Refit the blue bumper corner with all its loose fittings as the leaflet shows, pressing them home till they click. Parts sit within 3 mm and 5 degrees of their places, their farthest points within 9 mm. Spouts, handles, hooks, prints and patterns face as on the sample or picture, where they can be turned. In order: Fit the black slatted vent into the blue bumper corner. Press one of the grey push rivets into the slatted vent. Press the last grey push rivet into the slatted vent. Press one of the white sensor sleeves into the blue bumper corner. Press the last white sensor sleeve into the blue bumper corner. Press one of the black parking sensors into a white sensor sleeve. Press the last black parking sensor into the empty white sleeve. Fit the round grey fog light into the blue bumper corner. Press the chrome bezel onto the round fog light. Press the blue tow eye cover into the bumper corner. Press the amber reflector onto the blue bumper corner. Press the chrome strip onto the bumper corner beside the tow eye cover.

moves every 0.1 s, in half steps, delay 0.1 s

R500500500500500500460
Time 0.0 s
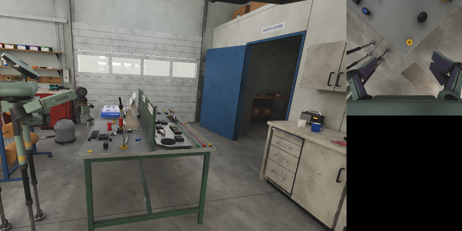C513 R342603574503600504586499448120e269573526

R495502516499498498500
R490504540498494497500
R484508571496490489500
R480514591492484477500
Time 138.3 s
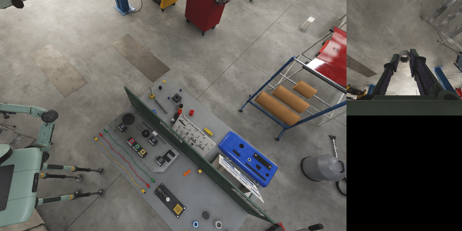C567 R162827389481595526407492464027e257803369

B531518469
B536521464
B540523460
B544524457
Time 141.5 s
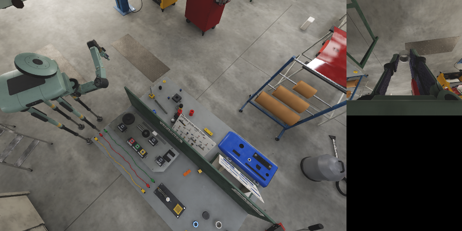C567 R337827550519595526437491577027e346803454

B525515475
B521512479
B516509484
B511507488
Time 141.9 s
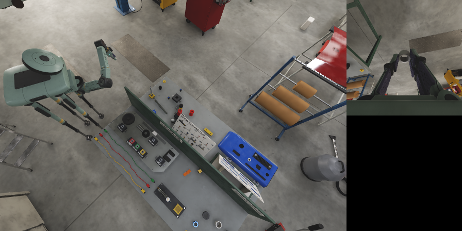C567 R353827552521595524444491582027e355803454

B507505493
hold
B503502499
B506503499
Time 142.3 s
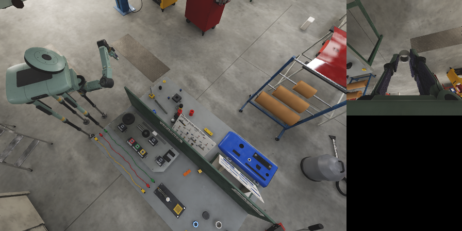C567 R358827552522595524446491584027e357803454

B512506499
B518510499
B523513498
B527515497
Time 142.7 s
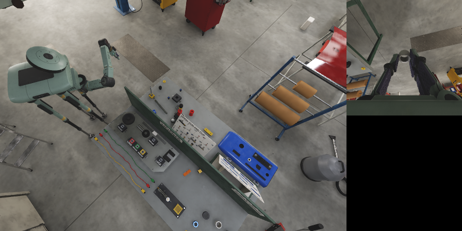C567 R361827555522595524446491584027e360803458

B531517496
B535519496
B538521496
B543524496
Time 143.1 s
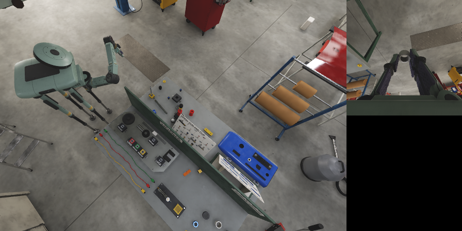C567 R371827565522595523447491584027e370803468

B547526495
B551528495
B553529495
B557531494
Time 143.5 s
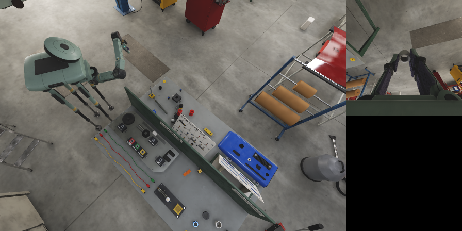C567 R387827580522595523448492585027e384803483

B558532494
B560534494
B562535494
B564535493
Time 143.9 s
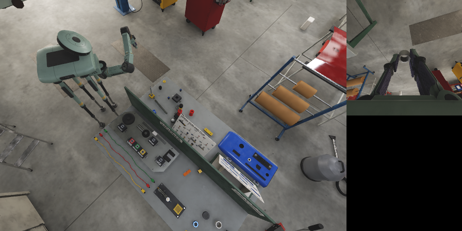C567 R407827599523595523449491586027e403803503

B567536493
B567536493
B566536493
B567537493
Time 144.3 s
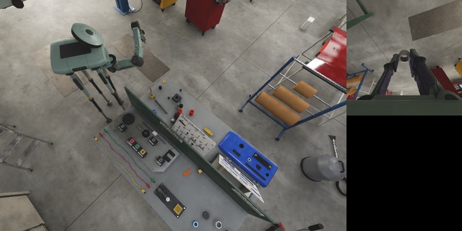C567 R431827620523595522451492587027e424803523

B567537493
B566536494
B566536493
B564535493
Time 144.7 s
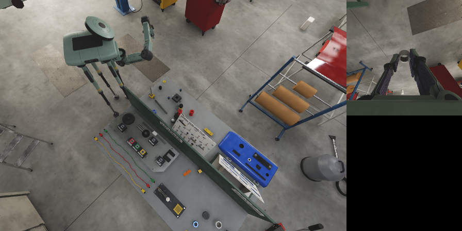C567 R454827641524595522453492588027e446803544

B563535493
B560533494
B557532495
B554530495
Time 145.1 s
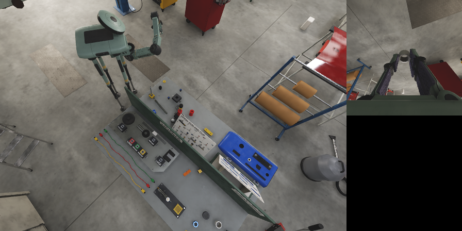C567 R478827660524595521455492589027e467803563

B551528495
B548526495
B544524495
B541523495
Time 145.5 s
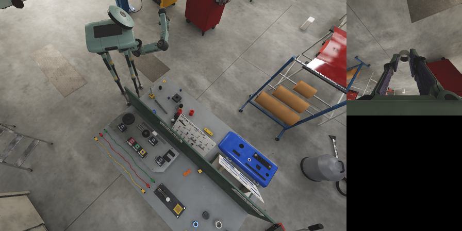C567 R497827676524595521456492589027e485803579

B536520496
B533519497
B529516497
B525513498
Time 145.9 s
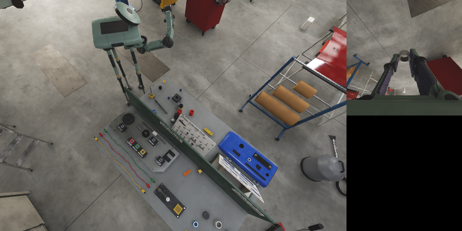C567 R511827687524595521457491590027e498803590

B519510498
B514508498
B509505499
B505503500
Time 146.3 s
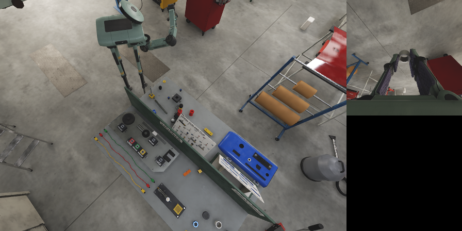C567 R519827692525595520458492590027e505803596

B503502498
B506504493
B512507487
B519511480
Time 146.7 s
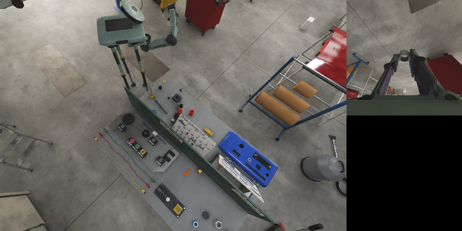C567 R521826693525595520458492591027e507803597

B525514474
B531517468
B537520462
B542523457
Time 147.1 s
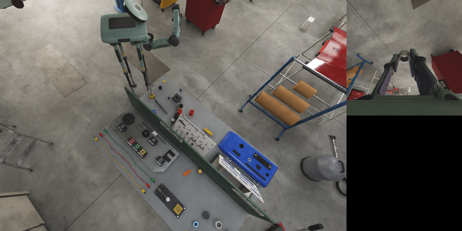C567 R535827690526595519465491593027e514803595

B546525452
B550527447
B554529443
B558531440
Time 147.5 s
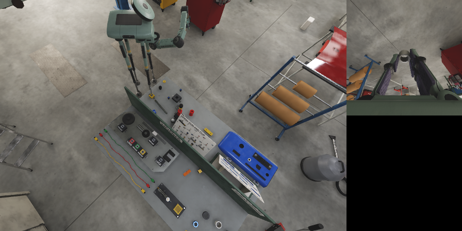C567 R561827681529595515478491597027e527803590

B561532437
B563533435
B565533433
B567534431
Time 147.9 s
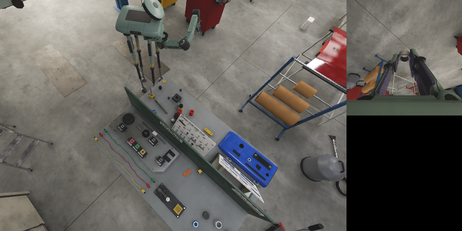C567 R593827665531595509496491600027e543803582

B567534431
B565534433
B564533434
B563533434
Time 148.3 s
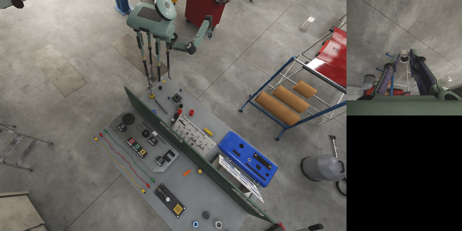C567 R625827639532595503517491598027e559803568

B562532436
B561532437
B556530442
B552528445
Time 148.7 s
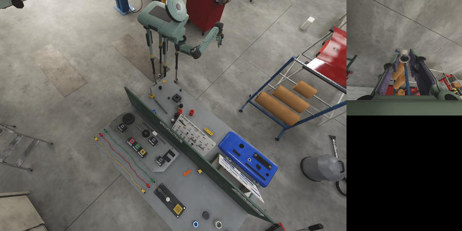C567 R650827610532595497535491593027e571803553

B549526449
B544523455
B540522459
B533519465
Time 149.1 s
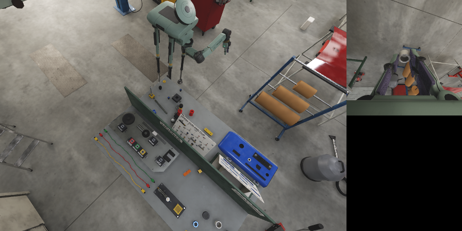C567 R665827584531595492549491587027e579803539

B528516469
B523513476
B517510482
B511506488
